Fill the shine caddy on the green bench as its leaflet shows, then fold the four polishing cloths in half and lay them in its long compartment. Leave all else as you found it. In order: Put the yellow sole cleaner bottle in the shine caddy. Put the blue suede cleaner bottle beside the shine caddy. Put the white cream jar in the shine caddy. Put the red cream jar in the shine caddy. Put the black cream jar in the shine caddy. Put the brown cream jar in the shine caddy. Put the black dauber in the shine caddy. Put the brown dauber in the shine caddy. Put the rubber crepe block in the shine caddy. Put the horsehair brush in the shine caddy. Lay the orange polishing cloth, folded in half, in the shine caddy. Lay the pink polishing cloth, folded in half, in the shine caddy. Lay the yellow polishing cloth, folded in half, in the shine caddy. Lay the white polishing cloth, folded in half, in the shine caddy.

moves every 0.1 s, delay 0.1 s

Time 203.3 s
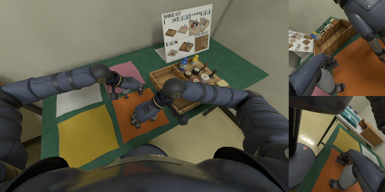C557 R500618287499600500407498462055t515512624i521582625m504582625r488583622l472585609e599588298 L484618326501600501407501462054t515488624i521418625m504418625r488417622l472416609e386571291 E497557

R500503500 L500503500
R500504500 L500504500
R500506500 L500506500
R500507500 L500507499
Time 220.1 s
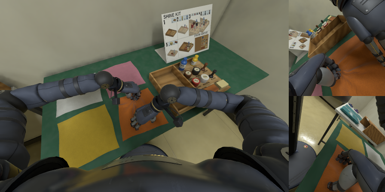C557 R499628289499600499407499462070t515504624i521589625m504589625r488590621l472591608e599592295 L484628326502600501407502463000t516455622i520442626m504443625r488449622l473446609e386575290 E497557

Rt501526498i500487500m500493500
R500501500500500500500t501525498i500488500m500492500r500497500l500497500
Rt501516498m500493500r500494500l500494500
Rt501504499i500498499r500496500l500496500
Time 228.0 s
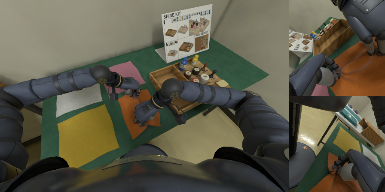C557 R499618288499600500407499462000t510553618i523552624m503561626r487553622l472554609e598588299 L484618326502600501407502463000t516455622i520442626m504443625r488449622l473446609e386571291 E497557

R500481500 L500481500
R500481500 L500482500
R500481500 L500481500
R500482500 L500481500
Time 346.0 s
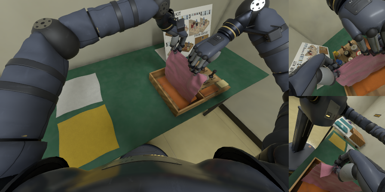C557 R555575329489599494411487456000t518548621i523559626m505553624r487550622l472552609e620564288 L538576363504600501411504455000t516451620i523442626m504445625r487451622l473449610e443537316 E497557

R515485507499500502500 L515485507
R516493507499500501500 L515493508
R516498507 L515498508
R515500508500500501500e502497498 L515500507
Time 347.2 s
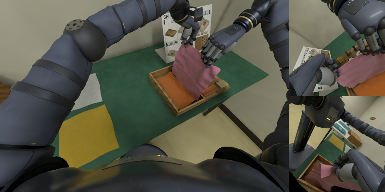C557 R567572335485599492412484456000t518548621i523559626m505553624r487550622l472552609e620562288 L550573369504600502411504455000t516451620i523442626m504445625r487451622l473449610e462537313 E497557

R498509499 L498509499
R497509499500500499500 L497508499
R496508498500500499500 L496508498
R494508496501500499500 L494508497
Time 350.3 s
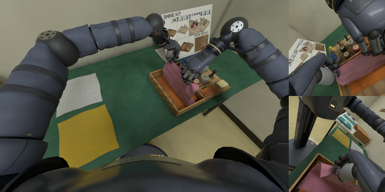C557 R550591327495600497411494455000t518548621i523559626m505553624r487550622l472552609e621568285 L533593361503600501411503455000t516451620i523442626m504445625r487451622l473449610e438544316 E497557

R488511494 L488511494
R488511494500500499500 L488511495e488500499
R487511493 L488511495
R488511493501500499500 L488511494499500501500
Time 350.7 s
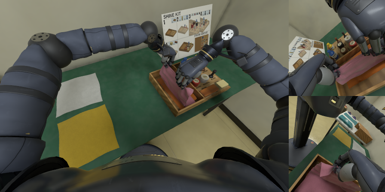C557 R544597324496600497411496455000t518548621i523559626m505553624r487550622l472552609e619571286 L528598358502600502411503455000t516451620i523442626m504445625r487451622l473449610e431545316 E497557

R488512493 L488512493
R488512494 L488512494
R489511494 L488511494
R493506496 L492507497
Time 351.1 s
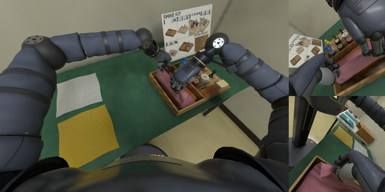C557 R540601322497600498411496455000t518548621i523559626m505553624r487550622l472552609e618573286 L523602356502600501411502455000t516451620i523442626m504445625r487451622l473449610e427547315 E497557

R497502498 L497502499
hold
hold
hold
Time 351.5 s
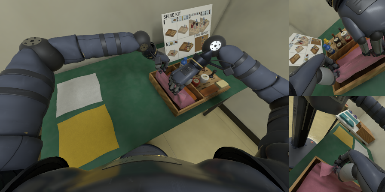C557 R539603321497600498411496455000t518548621i523559626m505553624r487550622l472552609e618574287 L522604355502600501411502455000t516451620i523442626m504445625r487451622l473449610e425548315 E497557

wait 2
R502501501500500499500 L502502501501500499500
R503503501501500498500 L503503502501500498500
R504505502501500497500 L504505502501500497500
R505505502502500497500 L504505502502500497500
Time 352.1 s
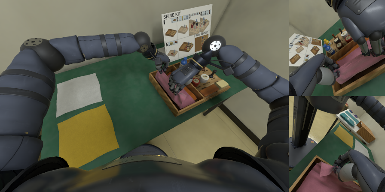C557 R540603321499600499411498455000t518548621i523559626m505553624r487550622l472552609e618574287 L523604356503600502411504455000t516451620i523442626m504445625r487451622l473449610e425549315 E497557

R505506502502500497500 L504505502502500496500
R506506502502500496500 L505506502502500495500
R507507503502500496500 L507507504503500495500
R508507504502500495500 L507507504503500494500
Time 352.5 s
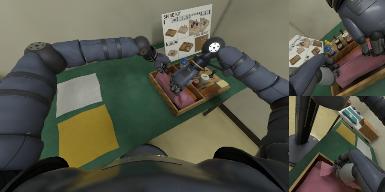C557 R542606323504600502411504455000t518548621i523559626m505553624r487550622l472552609e618574286 L525607357510599505411511456000t516451621i523442626m504445625r487451622l473449610e425553315 E497557

R509509504502500495500 L508508504503500493500
R508509504503500494500 L509509505504500493500
R509509504503500494500 L509510505504500493500
R509509504503500494500 L508509505504500493500
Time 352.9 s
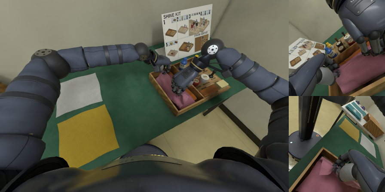C557 R546610325512599505411513455000t518548621i523559626m505553624r487550622l472552609e618573286 L529611359519598510412522457000t516451621i523442626m504446625r487451622l473448610e425559315 E497557

R508509504503500494500 L507509504504500493500
R507509503503500494500 L507509503503500493500
R507509503503500495500 L507509504503499493500e503512499
R507510503503500495500 L507509504503500494500
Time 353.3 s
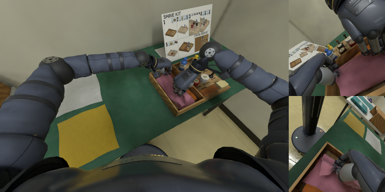C557 R550613326519598509413521456000t518549621i523559626m505553624r487550622l472552609e618573286 L533614361528595514415531458000t516451621i523442626m504446625r487451622l473449610e425563314 E497557

R506510503503500495500 L506510503503500494500
R506509503503500495500 L505510503503500494500
R505509502503500495500 L504510503503500494500
R504509502502500495500 L504509502503500495500
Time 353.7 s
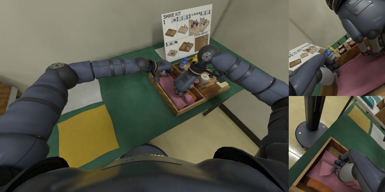C557 R553618328527595513415530458000t518549621i523559626m505553624r487550622l472552609e618574286 L536618362537591518419542459000t516451621i523442626m504446625r487451622l473449610e427570313 E497557

R503506501501500497500 L503506501
hold
hold
hold
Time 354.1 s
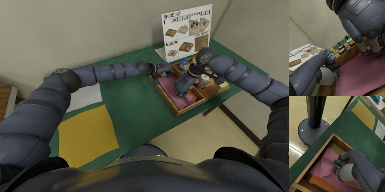C557 R554620329531594515416534458000t518549621i523559626m505553624r487550622l472552609e618574286 L537620363540589520420545460000t516451621i523442626m504446625r487451622l473449610e427573312 E497557

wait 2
R500500500501500500500i497473487 Lt505470480
Rt501520488i497481491m500496497r500504500l499504500 Lt503480488i497520491m500506496r500495500l499496500
Rt499497500i498496497m499506500r500508500l499510500 Lt500504500i497504497m500495499r500488500l499488500
Rt498480503i500507499m499513501r501512500l499514500 Lt499521504i497493499m500488500r500485500l500486500
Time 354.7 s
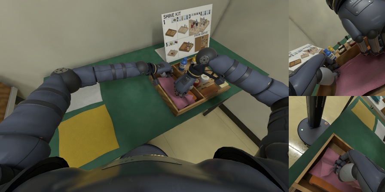C557 R554620329531594515416534458000t517549620i520560626m504554623r487554622l472556609e618574286 L537620363540589520420545460000t517451620i525442626m504444625r487446622l472444610e427573312 E497557

Rt498475504i501508499m500515502r501508499l501512500 Lt498525504i496491499m500487500r501491499
Rt498478504r500510500l501508500 Lt500523504i498490500m500491501r500492500l501492500
Rt499491502i500503501m500504501l501504500 Lt500509501i500495500m500497500r500495500
Rt500499500m500500501 Lt500501500i500499500
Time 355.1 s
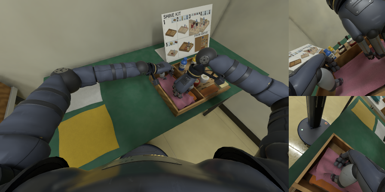C557 R554620329531594515416535458029t515524625i521568625m504568625r488566622l472569609e618574286 L537620363540589520420545460029t515476625i520432625m504432625r488434622l473431610e427573312 E497557

Rm500499500 Lm500501500
Lt500498500
Rt500501500
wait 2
R500496499499500501500e501495501 L500496500499500501500
R500492499499500502500 L500491500
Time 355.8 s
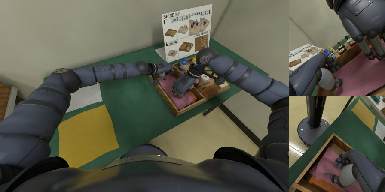C557 R554620329531594515416534458026t515526624i521567626m504567625r487568622l472569609e619574286 L537620363540589520420545460026t515474625i521432625m504433625r487432622l473431610e427572312 E497557

R500489500499500503500 L500488499499500502500
R500488500498500503500 L500488499498500504500
R500488500498500504500 L500487500498500505500
R499487500498500505500 L500486500498500505500
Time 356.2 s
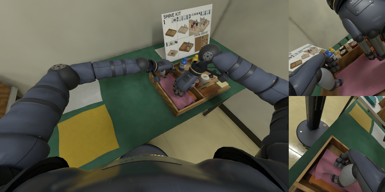C557 R554615329527595513415530457026t515526624i521567626m504567625r487568622l472569609e619572286 L537616363536592518418540459026t515474625i521432625m504433625r487432622l473431610e428567314 E497557

R499486499497500505500 L499485499497500505500
R499485499497500505500 L499485499497500506500
R498484499497500506500 L498484499496500507500e506478504
R497484499497500507500 L498483499496500508500e508476504
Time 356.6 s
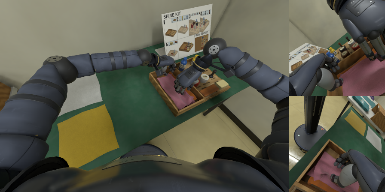C557 R553609328519598509412521456026t515526624i521567626m504567625r487568622l472569609e620570285 L536610362528595514415532458026t515474625i521432625m504433625r487432622l473431610e430559315 E497557

R497483499496500508500 L497482499495500509500
R497482498495500508500 L497481498495500510500
R496481498495500509500 L496480498495500511500
R495481498496500509500 L496481498495500511500
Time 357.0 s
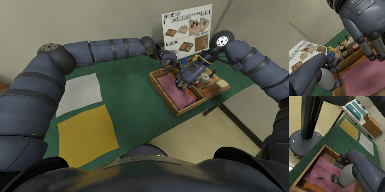C557 R552603327509600504411510456026t515526624i521567626m504567625r487568622l472569609e620570285 L535603362517598508412519456026t515474625i521432625m504433625r487432622l473431610e432552316 E497557

R497488498497500506500 L497488498496500507500
L499495499498500503500
hold
hold
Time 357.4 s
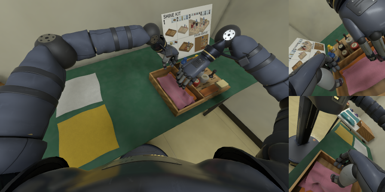C557 R550597327500600500411500455026t515526624i521567626m504567625r487568622l472569609e620569285 L533598361506600503411506455026t515474625i521432625m504433625r487432622l473431610e436546317 E497557

R503510505502500496500t500496500i500504500m500504500r500504500l500505500 L504510502502500497500t500504500i500496500m500495500r500496500l500495500
R506520511504500493500t500494500i500506500m500506500r500506500l500506500 L509520503503500495500t500506500i500494500m500494500r500494500l500494500
R506523513504500492500 L510524503502500495500
R505522512503500493500 L510522504502500495500e505513500
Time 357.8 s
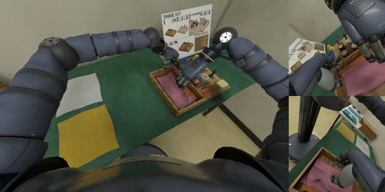C557 R552602329505600503411506455032t515523624i521571626m504571625r487571622l472573610e620570286 L535602362509599505411511456033t515477625i521429625m504429625r487429622l473427610e436550317 E497557

R505521509503500494500 L508521503503500495500e504514500
R505519507503500494500 L507520501503500496500e502515499
R503517506503500495500 L505518501502500497500e502513499
R502517504502500497500 L504517501501500497500
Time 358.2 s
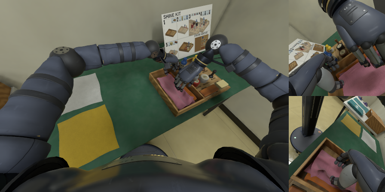C557 R555612334516598507412517456037t515521624i521573626m504573625r487574622l472575609e618573287 L539612363516598508412518456038t515480625i521426625m504427625r487426622l473425610e438558316 E497557

R501516502 L502516501
R501515501501500499500 L501515501501500499500
R500514500501500499500 L501513501501500499500
R500513500 L500513500
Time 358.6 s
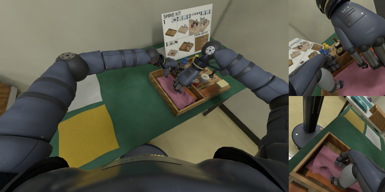C557 R555617335518598509412520456037t515521624i521573626m504573625r487574622l472575609e618574287 L540618364519598509413521456038t515480625i521426625m504427625r487426622l473425610e439561316 E497557

R500512500 L500512500
R501510500e501498499 L500511500
R501506500e501498499 L500506500
hold
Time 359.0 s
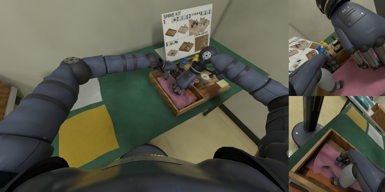C557 R556623335518598509412521456037t515521624i521573626m504573625r487574622l472575609e618575286 L541624364519598509413522456038t515480625i521426625m504427625r487426622l473425610e440565315 E497557

hold
R499499500500500499500
hold
hold
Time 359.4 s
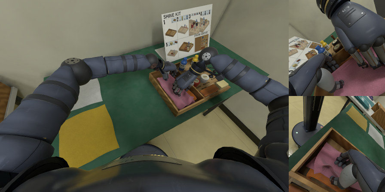C557 R555624335519598509413521456037t515521624i521573626m504573625r487574622l472575609e617575286 L541624364519598509413522456038t515480625i521426625m504427625r487426622l473425610e440565315 E497557

Rt500501500i500498500r500497500l500497500 Lt500498500i500503500m500502500r500502500l500502500
R500499500t501508499i500495499m500498499r500493500l500494500 L500499500t500491499r500505500l500505500
Rt500503500m500496500r500496500l500498500 Lt500496500m500503500r500503500l500502500
R500498500t501507499i500495499m500498500r500495500l500496500 L500498500t500493499i500503500r500505500l500505500
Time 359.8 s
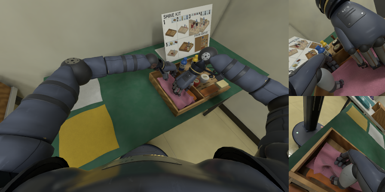C557 R555623335519598509413521456031t515525624i521570625m504572625r487569622l472571609e617575286 L541624364519598509413522456031t515475624i521429625m504429625r487430622l472428610e440565315 E497557

Rt501519495i500489498m500494499l500496500 Lt502481495i500511498m500506499r500504500l500504500
Rt500501500i500500501m500498500r500498500l500497500 Lt500499500i500504500m500504500r500503500
Rt501512497i500494499m500495499r500497500l500496500 Lt501491498i500506499m500504499r500504500l500503500
Rt499492503i500503501m500499501r500500499l500501500 Lt499509502i500498501m500501500r500501500l500500499
